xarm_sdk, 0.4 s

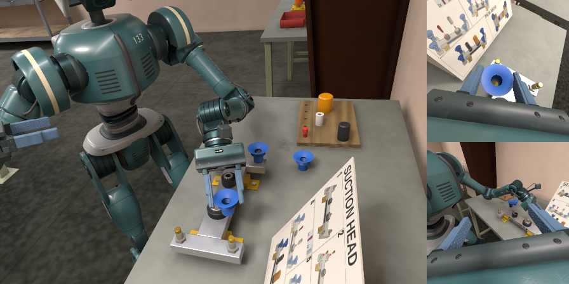R 303 -274 1187, 11 98 -18, 98 -7 20, 110. L 569 -47 987, 62 -47 -63, -61 -79 -2, 55. Base. Camera 984 -350 1500, -67 48 -57, 64 75 -13
right.set_servo_cartesian([303.3, -274.3, 1186.7, 132.2, -74.6, 132.4])
right.set_gripper_position(850)
left.set_servo_cartesian([568.8, -46.7, 986.6, -178.3, -51.2, -39.3])
left.set_gripper_position(421)
base.move(0.0, 0.0, 0.0)

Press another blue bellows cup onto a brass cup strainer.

right.set_servo_cartesian([303.4, -274.4, 1186.7, 132.2, -74.6, 132.4])
left.set_servo_cartesian([609.3, -77.7, 986.5, -178.2, -51.2, -39.4])
left.set_gripper_position(354)
base.move(-0.1, -0.2, 0.0)
